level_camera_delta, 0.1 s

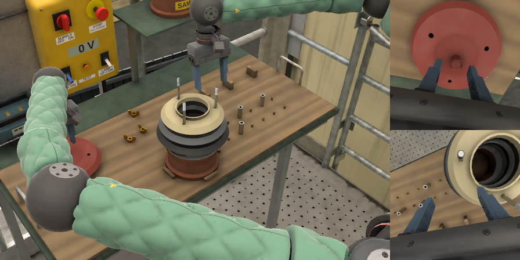R 55 788 1103, 9 98 -17, -86 -1 -51, 74. L -365 942 1010, 0 100 0, -77 0 -63, 44. Base. Camera 1043, 1 66 75, 100 -1 0

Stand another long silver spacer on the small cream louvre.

R532521539488511493460 L500500499 B500500500
